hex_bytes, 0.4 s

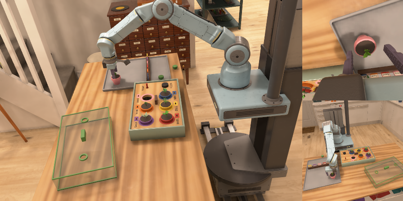R -281 690 1254, 0 100 -1, 1 1 100, 68. Base. Camera 760, -6 57 82, 99 11 0

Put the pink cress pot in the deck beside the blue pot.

7F481B8E67E78057FE0CF800800800
